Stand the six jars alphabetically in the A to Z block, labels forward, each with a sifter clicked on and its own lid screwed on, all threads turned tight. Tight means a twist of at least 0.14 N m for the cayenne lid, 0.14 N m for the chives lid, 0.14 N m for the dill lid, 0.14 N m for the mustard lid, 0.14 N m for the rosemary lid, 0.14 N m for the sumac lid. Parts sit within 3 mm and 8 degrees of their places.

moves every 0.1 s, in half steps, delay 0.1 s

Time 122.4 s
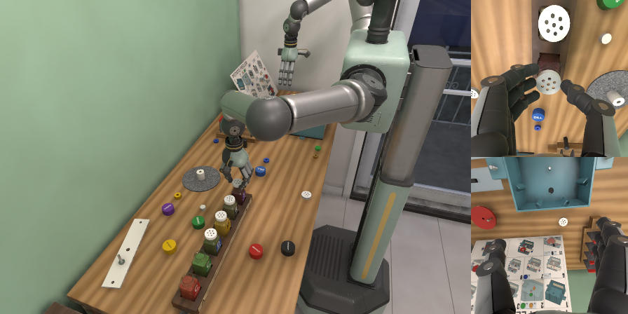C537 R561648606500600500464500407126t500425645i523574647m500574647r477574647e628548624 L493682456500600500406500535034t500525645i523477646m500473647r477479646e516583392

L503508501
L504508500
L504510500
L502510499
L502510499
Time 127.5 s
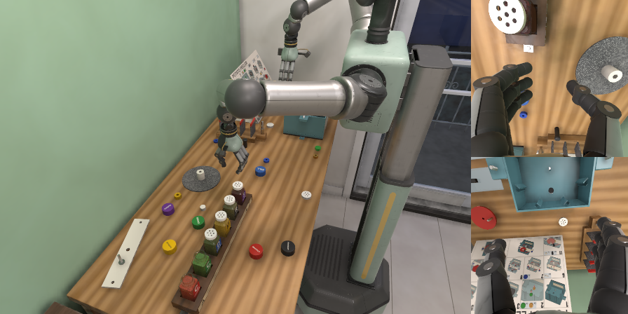C537 R561648606500600500464500407126t500425645i523574647m500574647r477574647e629548624 L489683480500600500406500535049t500534645i523467647m500467647r477467646e505581415

hold
hold
B500500497
B500500487
B500500472
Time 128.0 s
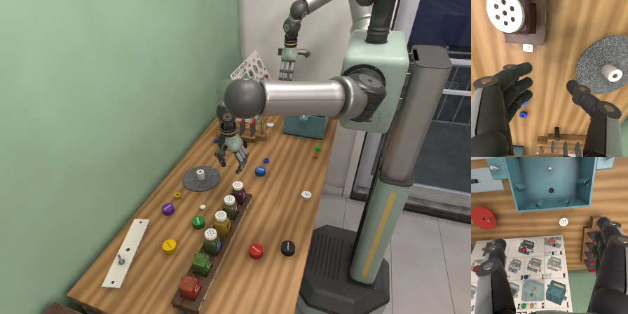C537 R562648607500600500463500407126t500425645i523574647m500574647r477574647e631548623 L488683482500600500407500537049t500534645i523467647m500467647r477467646e504581417

B500500458
B500500446
B500500438
B500500432
B500500428
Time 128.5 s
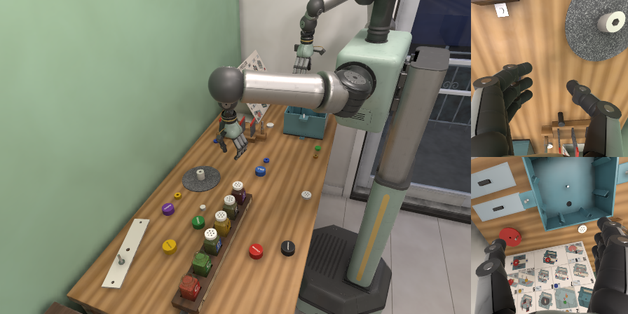C537 R588648617500600500444500417126t500425645i523574647m500574647r477574647e658548619 L489683510500600500417500555049t500534645i523467647m500467647r477467646e491581443

B500500428
B500500433
B500500439
B500500449
B500500460
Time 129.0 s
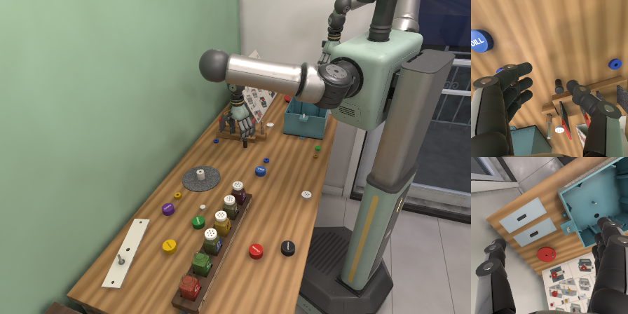C537 R619648622500600500426500433126t500425645i523574647m500574647r477574647e688548607 L498683542500600500433500574049t500534645i523467647m500467647r477467646e483581477

B500500475
B500500489
hold
hold
L510482511 B500500500
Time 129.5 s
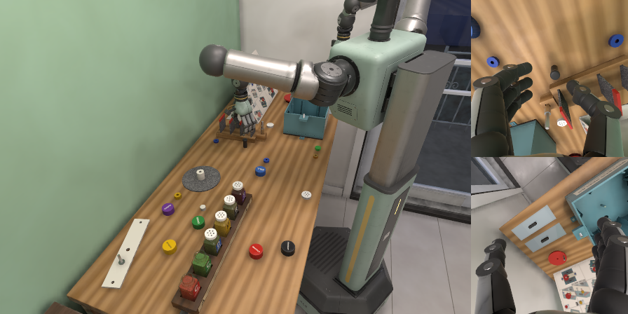C537 R625648622500600500423500437126t500425645i523574647m500574647r477574647e693548604 L500683548500600500436500577049t500534645i523467647m500467647r477467646e482581483

L524464530
L543456559
L558460580
L568474595
L570492599e551492611
